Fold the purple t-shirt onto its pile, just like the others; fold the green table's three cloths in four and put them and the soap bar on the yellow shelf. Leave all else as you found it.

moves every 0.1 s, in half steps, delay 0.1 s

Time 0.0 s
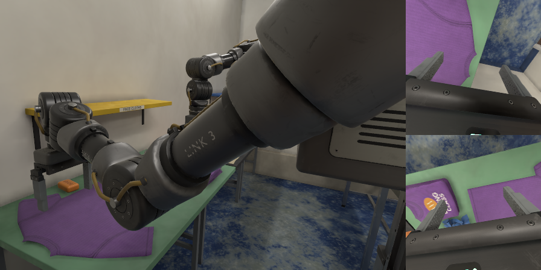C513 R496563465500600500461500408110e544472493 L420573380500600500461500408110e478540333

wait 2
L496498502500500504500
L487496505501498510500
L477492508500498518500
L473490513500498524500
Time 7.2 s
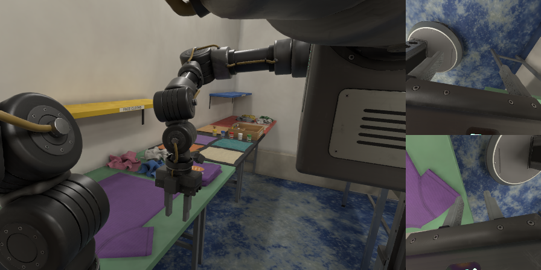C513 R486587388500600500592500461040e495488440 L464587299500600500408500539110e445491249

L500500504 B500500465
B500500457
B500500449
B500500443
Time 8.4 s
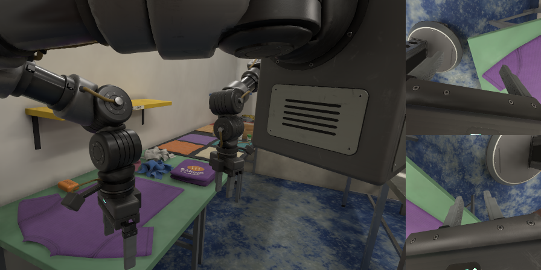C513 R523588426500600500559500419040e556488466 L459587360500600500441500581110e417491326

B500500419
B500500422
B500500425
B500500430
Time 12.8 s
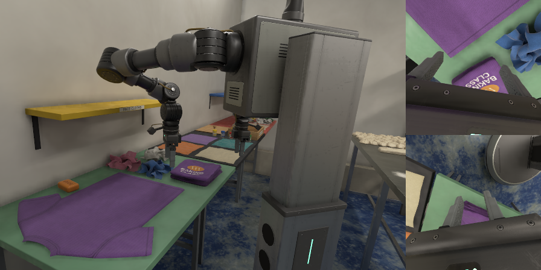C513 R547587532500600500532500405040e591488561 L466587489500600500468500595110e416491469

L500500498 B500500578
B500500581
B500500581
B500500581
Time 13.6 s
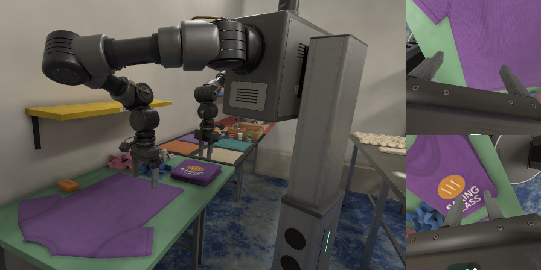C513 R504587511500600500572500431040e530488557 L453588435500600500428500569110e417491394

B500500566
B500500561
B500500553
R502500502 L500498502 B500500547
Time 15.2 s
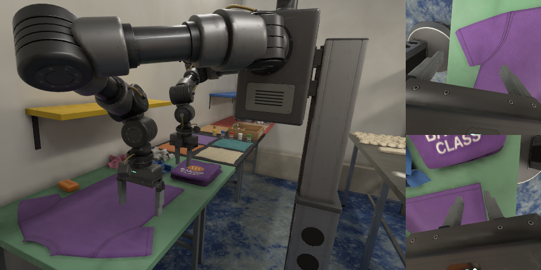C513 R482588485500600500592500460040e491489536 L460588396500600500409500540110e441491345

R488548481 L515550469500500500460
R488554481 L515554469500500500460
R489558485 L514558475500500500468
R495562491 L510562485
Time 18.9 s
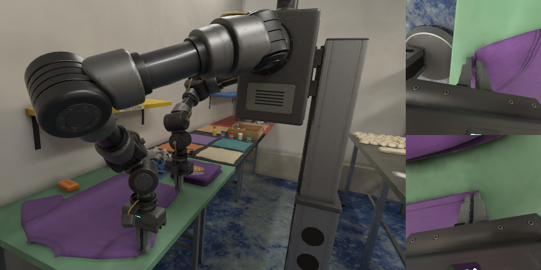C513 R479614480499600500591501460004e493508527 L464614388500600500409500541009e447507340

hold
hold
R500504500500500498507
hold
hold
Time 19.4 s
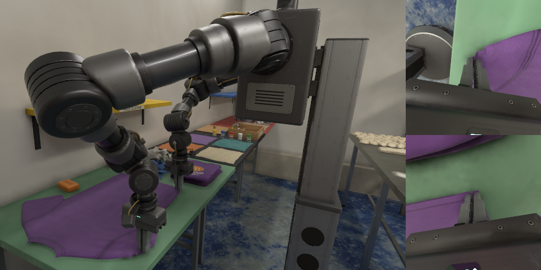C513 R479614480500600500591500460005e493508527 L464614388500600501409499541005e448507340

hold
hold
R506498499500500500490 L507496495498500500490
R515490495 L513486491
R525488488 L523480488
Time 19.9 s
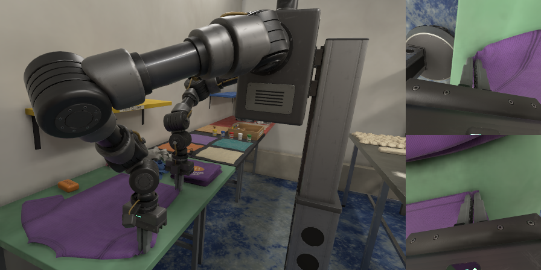C513 R480614479500600500591500460005e493508527 L465613387500600500409500541004e448507339

R536488485 L534476483
R544492482 L542478482
R544496480 L542482482
R544498480e499506490 L542488482
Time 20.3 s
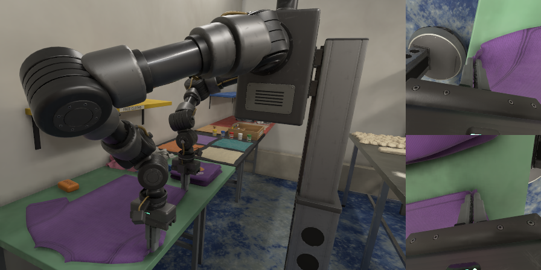C513 R487612476500600500591500459004e493509527 L472609384500600500409500541004e449506336

R544500480e499506488 L540490482
R544500480e501510488 L540492482
R548500479e501514488 L542492482
R546500480e501514486 L542492484
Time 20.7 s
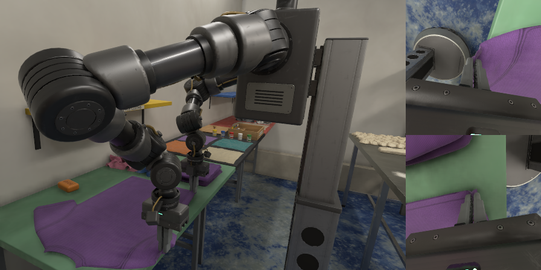C513 R497612472500600500591500460004e493510525 L480607380500600500409500541004e451506333

R544500480e502514484 L540490484500500498500
R544500480e502514482 L540492482
R544500480e500514480 L538492484
R536500483e500512482 L533494487
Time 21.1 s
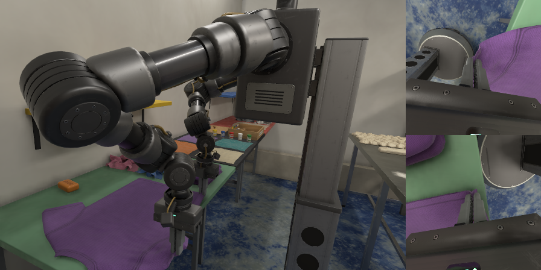C513 R506612468500600500591500460004e494513521 L489605377500600500409500541004e454507330

R527500489e501510486 L523496490
R515500495e501504494 L513498495
L504498498
hold
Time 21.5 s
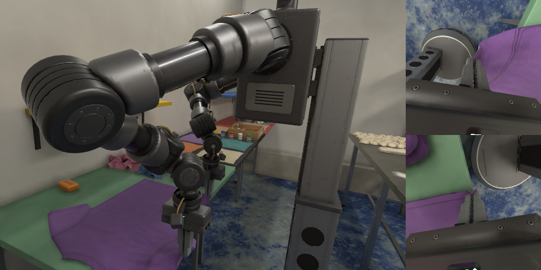C513 R511611466500600500591500460004e494515518 L493604375500600500409500541004e456508328

hold
hold
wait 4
R498494502498500498500 L492490503
R494488503 L483480506
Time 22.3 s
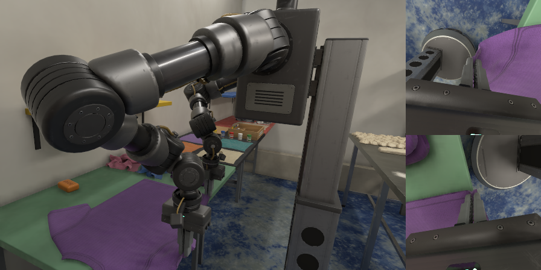C513 R510611466500600500591500460004e494515518 L493604375500600500409500541004e456508328

R489486505498500496500 L473472513498500498500
R487484507498500496500 L466470517498500496500
R483484506496500496500 L458470518498500496500
R483486508496500496500 L456474518498500496500
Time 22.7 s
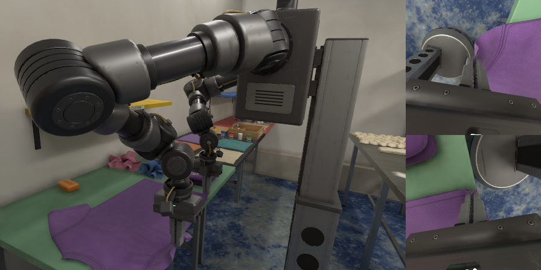C513 R508608467503600499591497460004e493513521 L486598378502600500409502541004e452504331

R483490508497500492500 L456476518496500496500e473466526
R483490508495500489500 L458478520495500493500e471466527
R483492508495500487500 L458480520495500491500e478470524
R483492508495500487500 L456480522497500490500e484470523
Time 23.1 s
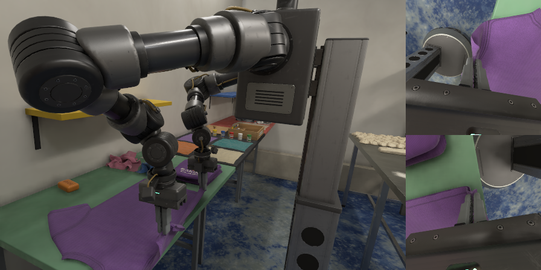C513 R505606469509600496591490460004e493510525 L477593382506600497409507541004e447497335

R483494506495500487500 L454482520497500492500
R483494506495500487500 L454486522497500492500
R483496508495500487500 L454490522497500492500
R483496508495500487500 L454492522495500491500
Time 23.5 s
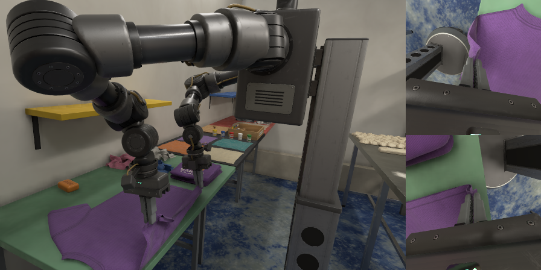C513 R501605470518598493590481460004e493508528 L468590386513599495409514540004e444491339

R485498509493500487500 L454498522495500489500
R485500507493500485500 L454506522495500489500
R485502507493500485500 L454512520495500489500
R487504505493500485500 L456516520495500489500
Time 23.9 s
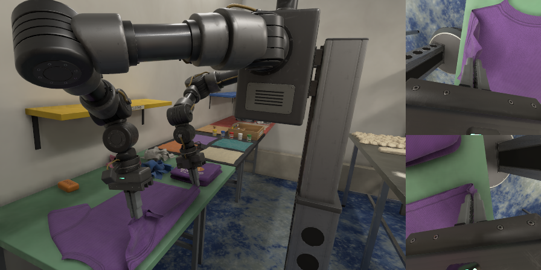C513 R498604472528595489587470461004e493507530 L458590390520598492411522539004e440489345

R487506505493500485500 L458520518495500489500
R487506507493500485500 L460522518495500489500
R487506507493500485500 L460524518495500489500
R487508507493500485500 L460526518495500489500e487514555
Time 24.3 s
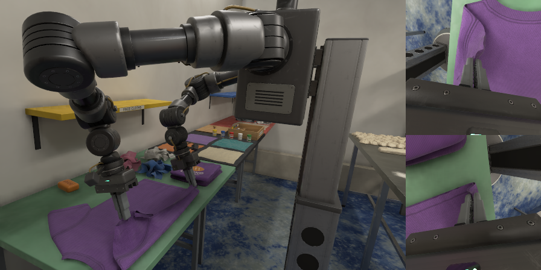C513 R495606473538591484583459463004e493508529 L449594394528595488413531539004e437491353

R489508505493500485500 L460528518495500487500e488514559
R489508505493500485500 L460530518495500487500
R489508505494500483500 L464530517495500489500
R489510505494500483500 L466532515495500489500
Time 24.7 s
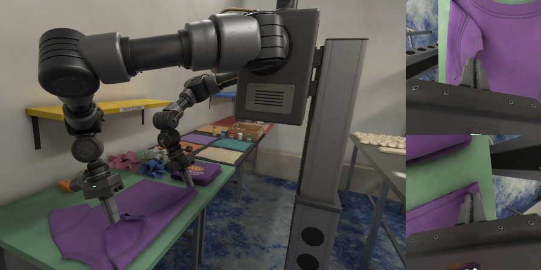C513 R492607474547586480578448465004e493510525 L441601398537592485416540537004e435495366

R491512505493500485500 L468536515495500489500
R491510505495500485500 L470536515495500489500
R494508503495500487500 L477532512495500491500
R494506503495500491500 L483524508497500494500
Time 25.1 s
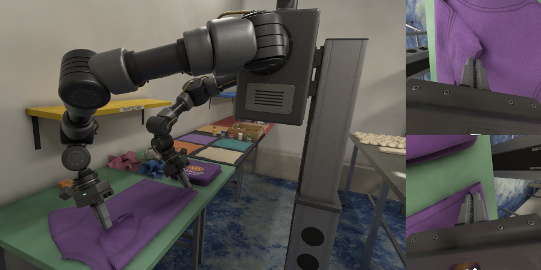C513 R490609475557579476572439468004e492512517 L434608401544588482420548536004e435502381

hold
R500500500500500498500 L498502502
L500500500
hold
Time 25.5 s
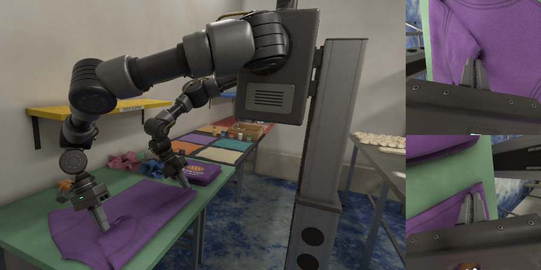C513 R490610475559577475570436469004e492514512 L433610402546587481421550535004e436506388

hold
hold
hold
hold
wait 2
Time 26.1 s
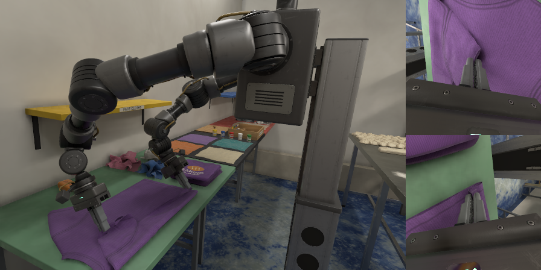C513 R490610475559577475570436468004e492514512 L433610402546587481421550535004e436506388

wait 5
R500500500500500500520 L500500500498500500520
hold
hold
hold
hold
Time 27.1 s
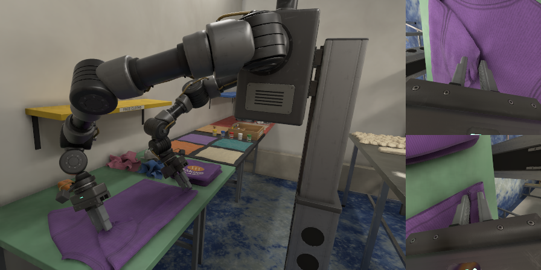C513 R490610475559577475570436468024e492514512 L433610402546587480421550535024e436506389

hold
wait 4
R483494508501500506506 L483492506502500502510
R466488517505500513500 L466484515503500506500
R454480522508500519500 L454476520507500513500
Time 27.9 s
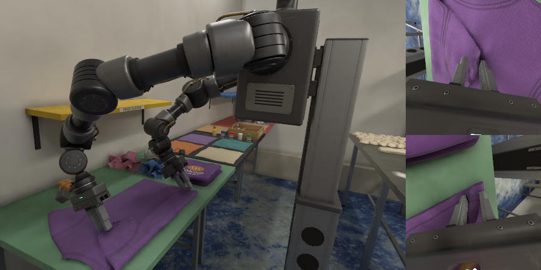C513 R489610476558578475571437468027e492513512 L432610402546587481421549535024e436506389

R452476521512500523500 L454472522508500519500
R448466521513500529500 L450462521510500523500
R450460521513500531500 L452456521510500525500
R445458525513500533500e496442546 L450454523512500525500
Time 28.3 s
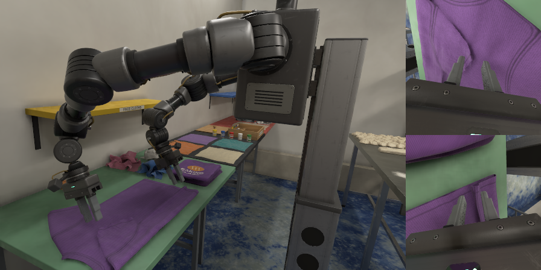C513 R479605480544588482580452464030e490506519 L422604406535593485415538538034e434500386

R441460528513500533500 L449458525512500525500
R433464530513500531500 L447466525512500525500
R429468531513500529500 L446472523510500523500
R424474535513500529500 L446478523510500521500
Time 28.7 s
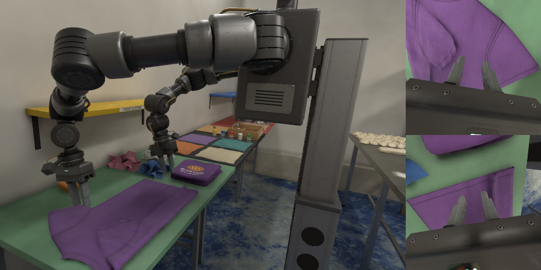C513 R466596486522597490589476461030e489495526 L411595411517598493410518540034e433492379

R424478535511500527500 L450482523508500521500e501482492
R437484530510500521500 L462488518506500517500e498484498
R454488524506500517500 L473492513505500513500
R477496512 L487498507
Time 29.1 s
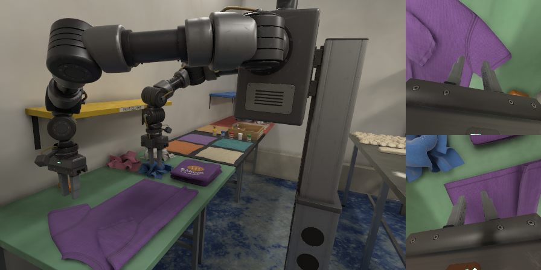C513 R451592492504600499591496459030e488489527 L401591416503600499409503540034e432488378

R492498503502500504500
hold
L500500500
hold
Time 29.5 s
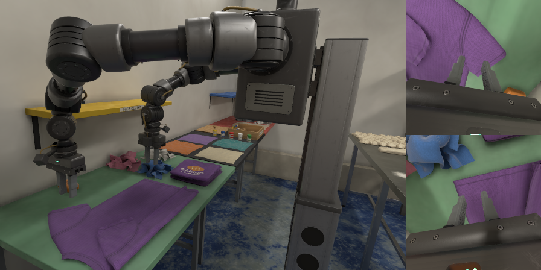C513 R448591494500600500591500460030e488489527 L399591417500600500409500540034e432488378

hold
R500506502 L502504500
R500518500e498514498 L500518500e500518496
R502534500e498532498 L500534500e500536496
R500546500e500544500 L500546498e500546496
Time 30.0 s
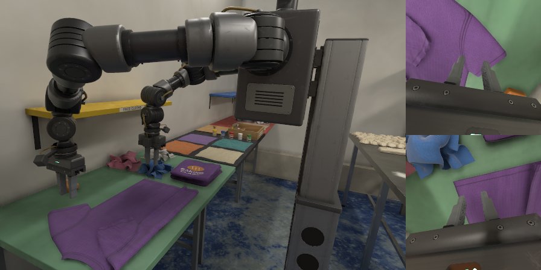C513 R448593494500600500591500460030e488490526 L399593417500600500409500540034e432489378

R498546502e500546500 L500546500e500546498
R500542500e500542500 L500542500e500542498
R502526500e500530500 L500526500e500528496
R502510500 Le502512496
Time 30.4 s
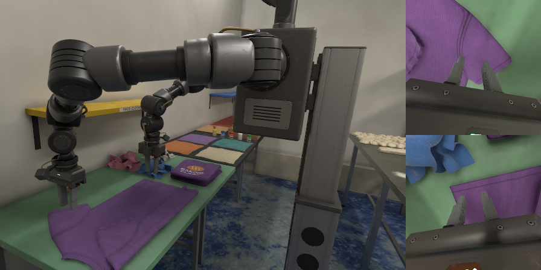C513 R448602494500600500591500460030e488499526 L399602416500600500409500540034e432499377

R500500500
hold
hold
hold
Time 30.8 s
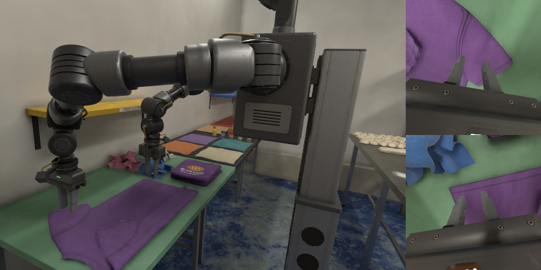C513 R448603494500600500591500460030e488501527 L399603416500600500409500540034e432500377

R494506503 L489506509
R487510507 L474510516
R481516512 L459516524
R477520514 L451520527
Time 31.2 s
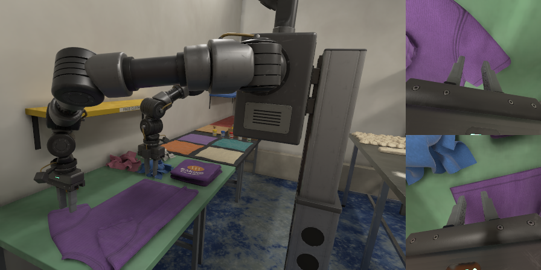C513 R447604494500600500591500459030e488502526 L397605418500600500409500540034e432502381

R475526512 L449526529
R477528512500500500500 L454530524500500502500
R483528508 L466528517
R489524505 L479524510
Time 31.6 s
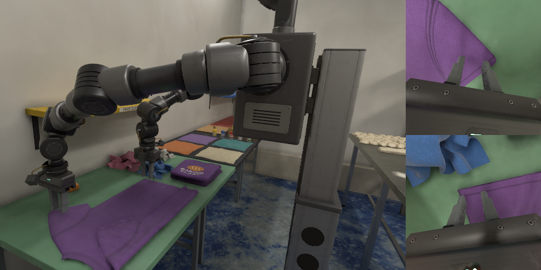C513 R442610497500600500591500460030e488506521 L387610423501600500409501540034e435510398

R496520502 L489518505
R500516500500500500500e503522492 L496514502
R500510500e504518496 L498510502
R500508500 L500508500
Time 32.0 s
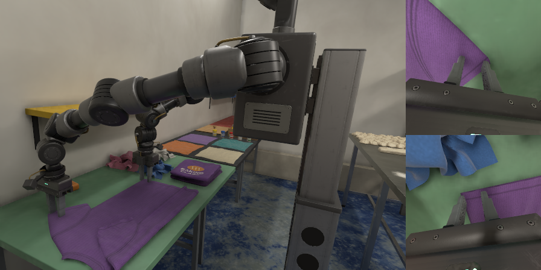C513 R440614498500600500591500460030e488511518 L384614425500600500409500540034e439517407

L500506500
hold
hold
R500506500500500500497 L500506500500500500497
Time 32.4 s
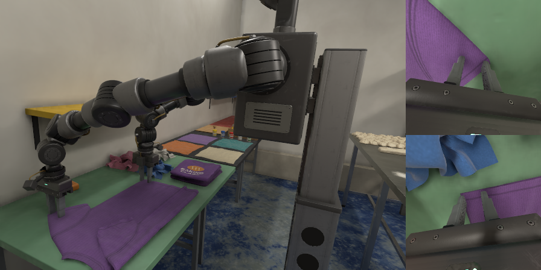C513 R440614498500600500591500460030e488512518 L384614425500600500408500540034e440518408

hold
hold
L502506498500500500497
hold
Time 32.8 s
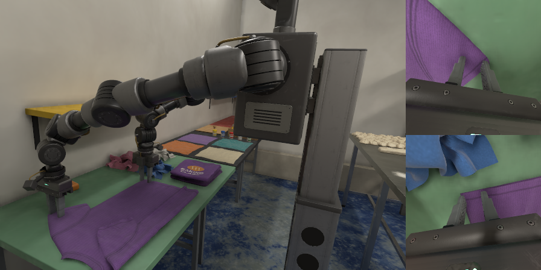C513 R440614498500600500591500460030e488512518 L384614425499600500408499540029e439518408

R500506500500500500497 L502506500500500498497
hold
R500506500500500500497 L500506500500500500497
hold
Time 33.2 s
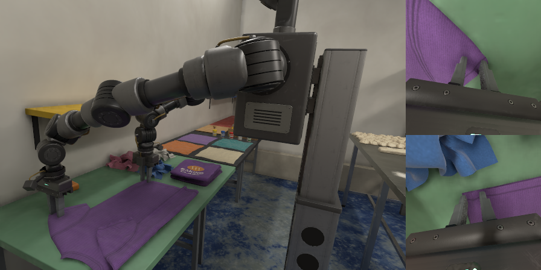C513 R440614498500600500591500459022e488512518 L384614425500600500408500540023e439518408

R500506500500500500497 L500506498500500500497
hold
R500506502500500500497 L500506500500500500497
Le498500498
